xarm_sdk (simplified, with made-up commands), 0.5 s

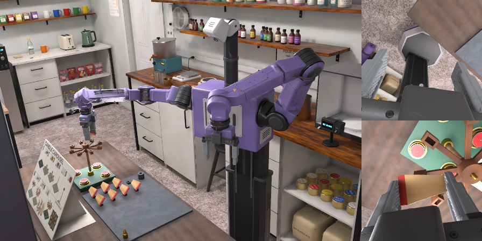R 349 -670 219, 0 0 -100, 88 47 0, 63. L 423 183 358, 0 0 -100, 25 -97 0, 94. Base. Camera 1397 830 987, -71 -60 -38, -62 78 -7
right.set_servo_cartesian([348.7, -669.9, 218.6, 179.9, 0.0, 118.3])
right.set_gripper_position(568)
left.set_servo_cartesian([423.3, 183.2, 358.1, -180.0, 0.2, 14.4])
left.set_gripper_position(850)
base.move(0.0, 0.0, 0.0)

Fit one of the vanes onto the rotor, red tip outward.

right.set_servo_cartesian([349.2, -669.8, 218.1, 179.9, -0.1, 118.3])
right.set_gripper_position(703)
left.set_servo_cartesian([423.5, 182.8, 357.7, -180.0, 0.2, 14.4])
base.move(-0.1, 0.0, 0.0)
